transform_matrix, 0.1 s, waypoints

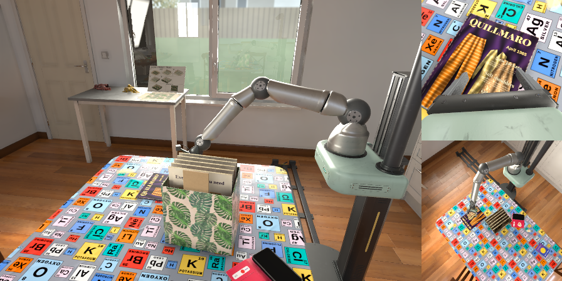R 774 38 22, 53 28 -80, 47 -88 0, 110. Base. Camera 462 1044 691, 13 -90 -40, -99 -15 0
matrix: 0.707 0.468 0.530 0.774 0.375 -0.884 0.279 0.038 0.599 0.001 -0.801 0.022; gripper: 0.110
base: 0.000 0.000 0.000

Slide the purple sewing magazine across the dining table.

matrix: 0.763 0.478 0.435 0.694 0.415 -0.878 0.237 0.035 0.496 0.000 -0.868 0.015
